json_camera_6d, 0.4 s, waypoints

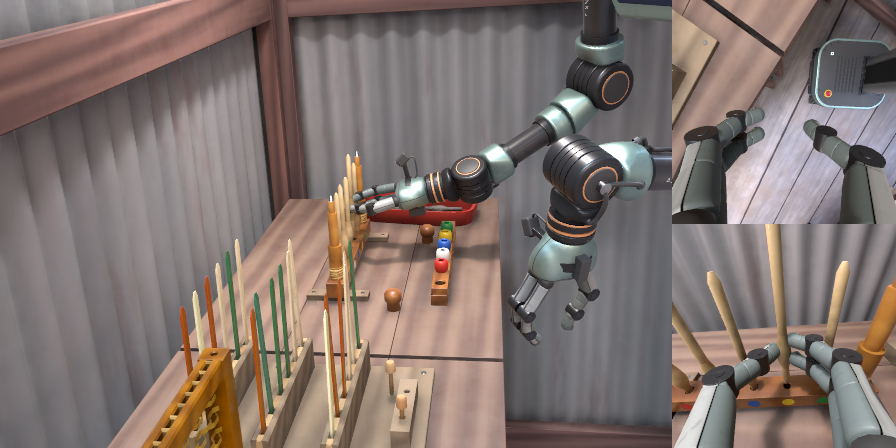R 40 -35 1529, -94 21 27, 19 -34 92, 7, tips 0 -12 145, 12 11 146, -12 12 147. L 287 135 1031, -1 84 54, 93 -18 31, 41, tips 0 30 146, 12 -28 147, -12 -28 146. Base. Camera 613, -7 -93 -35
{"right": {"position": [0.040, -0.035, 1.529], "rotation": [-0.287, -0.916, -0.280, 0.188, -0.341, 0.921], "gripper": 0.007, "thumb": [0.000, -0.012, 0.145], "index": [0.012, 0.011, 0.146], "middle": [-0.012, 0.012, 0.147]}, "left": {"position": [0.287, 0.135, 1.031], "rotation": [-0.359, -0.504, 0.786, 0.933, -0.182, 0.310], "gripper": 0.041, "thumb": [0.000, 0.030, 0.146], "index": [0.012, -0.028, 0.147], "middle": [-0.012, -0.028, 0.146]}, "base": [0.000, 0.000, 0.000]}

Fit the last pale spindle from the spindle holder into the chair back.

{"right": {"position": [0.040, -0.031, 1.530], "rotation": [-0.287, -0.916, -0.280, 0.188, -0.341, 0.921], "gripper": 0.000, "thumb": [0.000, 0.018, 0.126], "index": [0.012, -0.014, 0.133], "middle": [-0.012, -0.014, 0.133]}, "left": {"position": [0.287, 0.135, 1.031], "rotation": [-0.357, -0.505, 0.786, 0.934, -0.187, 0.304], "gripper": 0.041, "thumb": [0.000, 0.030, 0.146], "index": [0.012, -0.029, 0.147], "middle": [-0.012, -0.029, 0.146]}, "base": [0.000, 0.000, 0.001]}
